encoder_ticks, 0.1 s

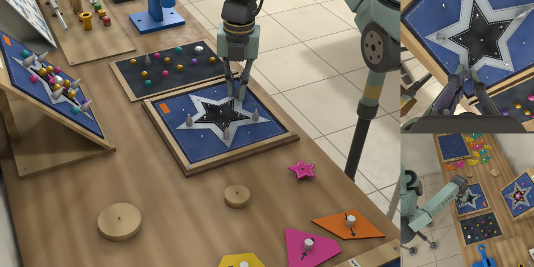R joints 99 112 -74 133 -63 86 160, 518 -146 34, 0 0 -100, 82 -57 0, 12. Torso joints 573. Base. Camera 979 637 681, -32 -69 -65, -90 44 -2
3178,3327,1202,3560,1327,3021,3874,12,573,0,0,2048

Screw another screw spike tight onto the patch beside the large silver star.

3178,3327,1202,3560,1327,3021,3873,27,573,0,0,2048
